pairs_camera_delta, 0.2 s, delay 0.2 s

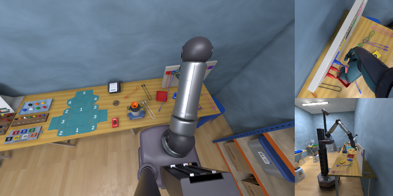R 243 -210 906, -62 18 77, 79 10 61, 11, tips 17 28 106, 17 66 107, 7 44 72, -10 40 66, -21 39 59. Base. Camera 901, 0 -51 -86

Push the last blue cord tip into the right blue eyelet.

position x=+25 y=+41 z=-46 rotation rx=-2.5 ry=+1.7 rz=+1.6 grip=-1 thumb thumb_x=+0 thumb_y=+1 thumb_z=+0 index index_x=+0 index_y=+0 index_z=+0 middle middle_x=+0 middle_y=+0 middle_z=+2 ring ring_x=+0 ring_y=+0 ring_z=+0 little little_x=+0 little_y=+0 little_z=+0
